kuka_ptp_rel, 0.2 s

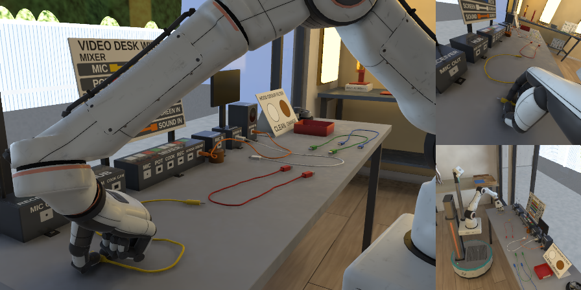R joints -55 44 84 -65 90 136, 543 388 -3, 34 4 -94, 11 -99 0, 0, tips 24 53 154, 27 77 156, 9 62 94, -14 57 84, -30 57 76. Torso joints 394. Base. Camera -25 703 372, 65 -72 -25, -74 -67 0

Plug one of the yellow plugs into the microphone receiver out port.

PTP_REL {A1 -0.02, A2 -0.58, A3 -0.11, A4 -0.74, A5 0.58, A6 -0.44}
SET_middle({middle_x 0.1, middle_y 1.1, middle_z -3.1})
SET_ring({ring_x -0.9, ring_y 0.6, ring_z -3.0})
SET_little({little_x -0.5, little_y 0.9, little_z -2.4})
